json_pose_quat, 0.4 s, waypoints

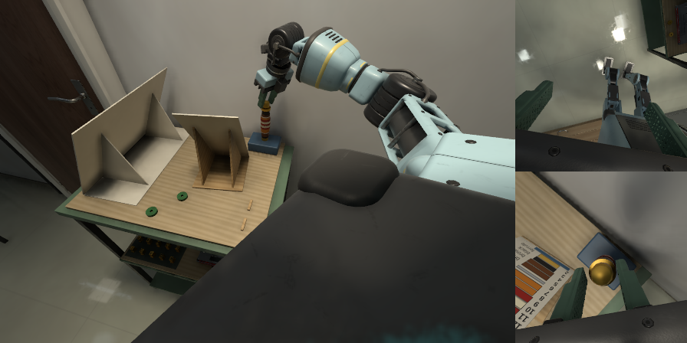R 562 -560 210, 34 -5 -94, -12 -99 1, 36. L 260 239 388, 0 0 -100, 0 -100 0, 110. Base. Head -46 46. Camera 115 -58 556, 49 -50 -71, -72 -70 0
{"right": {"position": [0.562, -0.560, 0.210], "rotation": [0.013, 0.983, -0.058, 0.174], "gripper": 0.036}, "left": {"position": [0.260, 0.239, 0.388], "rotation": [0.000, 1.000, 0.000, 0.000], "gripper": 0.110}, "base": [0.000, 0.000, 0.000], "head": [-0.800, 0.795]}

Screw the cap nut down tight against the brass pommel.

{"right": {"position": [0.563, -0.560, 0.210], "rotation": [-0.021, 0.977, 0.117, 0.177], "gripper": 0.017}, "left": {"position": [0.260, 0.240, 0.388]}}
